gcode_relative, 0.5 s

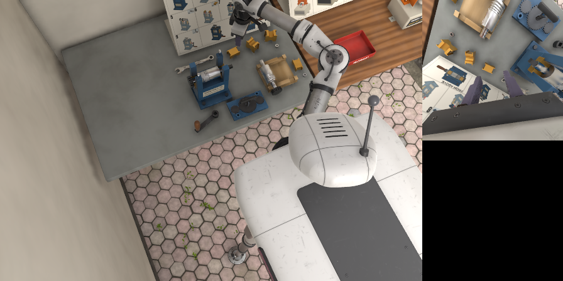R 800 -104 179, -1 0 -100, -71 71 1, 47. Base. Camera -6 351 1587, 31 -12 -94, -39 -92 -1

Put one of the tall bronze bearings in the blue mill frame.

G91 G1 X31.1 Y-69.8 Z-97.3 A0.0 B-0.3 C-18.0 S47.2
